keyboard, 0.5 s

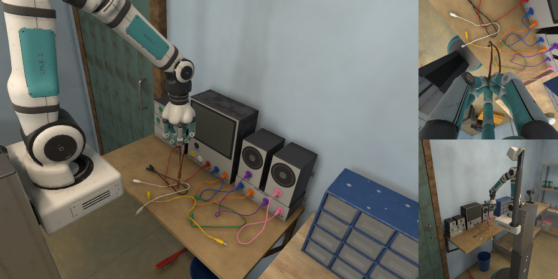R -69 519 767, 0 100 -1, 72 -1 -69, 3, tips 0 -10 144, 10 -4 143, 6 8 144, -5 7 143, -9 -4 143. Base. Camera 853, 4 55 83, 100 -7 0

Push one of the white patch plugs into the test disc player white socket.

> a19 r15 w27 x3
